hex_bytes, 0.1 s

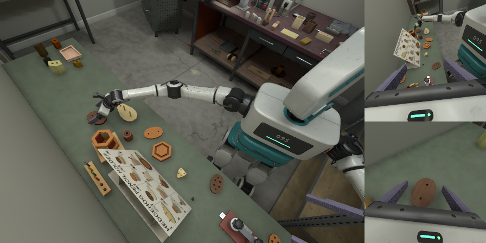R -467 887 601, -70 71 6, 8 0 100, 116. L 375 523 33, -63 60 49, 66 10 74, 128. Base. Camera 1789, 6 84 54, 100 -7 0

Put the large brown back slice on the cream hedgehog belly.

7D280683E800800800180800800800800800800000800800800
